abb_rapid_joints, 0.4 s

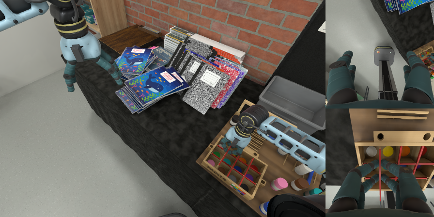R joints -11 59 -10 111 -125 82 -13, 351 -365 86, -1 3 -100, -80 -60 -1, 0, tips 19 -6 130, 19 8 131, -19 8 130, -19 -6 130. L joints 110 26 -94 83 -73 97 -33, 502 96 427, 0 0 -100, 0 -100 0, 112, tips 19 66 131, 19 -66 131, -19 -66 131, -19 66 131. Torso joints 764. Base. Camera 127 -18 719, 62 -13 -78, -21 -98 0
T_ROB_R: MoveAbsJ [-11.4,59.3,-10.0,111.2,-124.6,82.1,-13.5], vmax, fine, tool0;
T_ROB_R: g_MoveTo 0.0;
T_ROB_R: Set_thumb [18.6,-5.9,130.4];
T_ROB_R: Set_index [18.6,7.8,130.7];
T_ROB_R: Set_middle [-18.6,7.9,130.2];
T_ROB_R: Set_ring [-18.6,-5.9,130.0];
T_ROB_L: MoveAbsJ [110.5,26.5,-94.1,82.6,-72.5,97.4,-33.4], vmax, fine, tool0;
T_ROB_L: g_MoveTo 111.7;
T_ROB_L: Set_thumb [18.6,66.1,131.0];
T_ROB_L: Set_index [18.6,-66.1,131.0];
T_ROB_L: Set_middle [-18.6,-66.1,131.0];
T_ROB_L: Set_ring [-18.6,66.1,131.0];
Set_torso [764.2];
Set_base [0.0,0.0,0.0];

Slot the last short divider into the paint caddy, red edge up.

T_ROB_R: MoveAbsJ [-11.9,58.8,-10.9,111.2,-126.8,80.6,-12.9], vmax, fine, tool0;
T_ROB_R: Set_thumb [18.6,13.1,119.5];
T_ROB_R: Set_index [18.6,-22.1,111.1];
T_ROB_R: Set_middle [-18.6,-20.7,111.9];
T_ROB_R: Set_ring [-18.6,20.9,112.0];
Set_base [0.0,-0.1,0.0];
